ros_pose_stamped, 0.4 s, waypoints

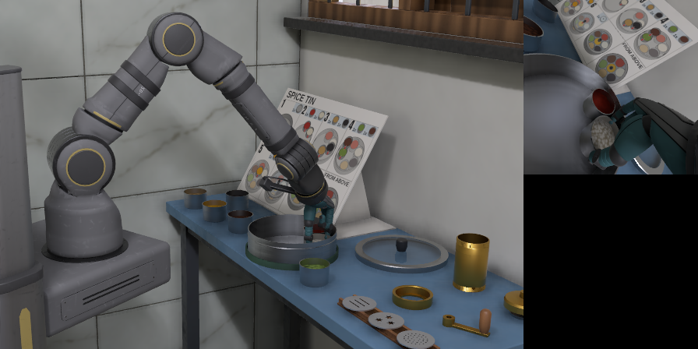R 467 -232 843, -1 0 -100, 100 -2 -1, 34, tips 13 7 105, 13 70 105, 5 38 53. Base. Camera -802 -1004 1384, 78 56 -27, 59 -81 1
pose: {position: {x: 0.4673, y: -0.2323, z: 0.8430}, orientation: {x: -0.715, y: -0.699, z: 0.004, w: 0.002}}
gripper: {position: 0.0343}
thumb: {thumb_x: 0.0134, thumb_y: 0.0071, thumb_z: 0.1048}
index: {index_x: 0.0128, index_y: 0.0703, index_z: 0.1051}
middle: {middle_x: 0.0051, middle_y: 0.0376, middle_z: 0.0526}
base: {forward: 0.0000, left: 0.0000, turn_left: 0.000}

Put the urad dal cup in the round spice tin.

pose: {position: {x: 0.4671, y: -0.2327, z: 0.8457}, orientation: {x: -0.715, y: -0.699, z: 0.004, w: 0.002}}
gripper: {position: 0.0379}
thumb: {thumb_x: 0.0135, thumb_y: 0.0042, thumb_z: 0.1047}
index: {index_x: 0.0127, index_y: 0.0729, index_z: 0.1051}
middle: {middle_x: 0.0051, middle_y: 0.0371, middle_z: 0.0533}
